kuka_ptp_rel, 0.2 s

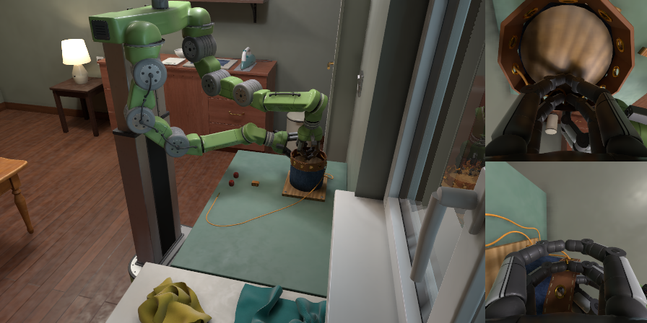R joints -41 -18 49 62 -41 -33 61, 593 130 931, 91 32 -26, 24 8 97, 0, tips 18 -8 130, 18 6 130, -18 9 130, -18 -7 130. L joints -18 35 40 27 44 -143 92, 607 73 935, -8 22 -97, -94 -35 -1, 0, tips 19 4 147, 18 -7 147, -18 -9 148, -18 7 148. Torso joints 712. Base. Camera 818 -1249 1638, -30 82 -49, 94 35 0

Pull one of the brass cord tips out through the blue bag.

R: GRIP(0.3)
L: GRIP(0.2)
L: SET_thumb({thumb_x 0.0, thumb_y 5.1, thumb_z 1.8})
L: SET_index({index_x 0.0, index_y -5.9, index_z 2.2})
L: SET_middle({middle_x 0.0, middle_y -5.7, middle_z 1.7})
L: SET_ring({ring_x 0.0, ring_y 6.0, ring_z 1.8})
